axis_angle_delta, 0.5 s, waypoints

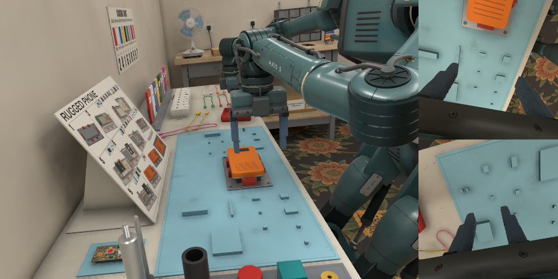R 400 -285 93, 0 0 -100, 0 100 0, 40. L 390 149 134, 0 0 -100, -100 1 0, 90. Base. Camera 497 817 408, 0 -94 -35, -100 3 -9

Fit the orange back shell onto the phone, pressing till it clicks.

done
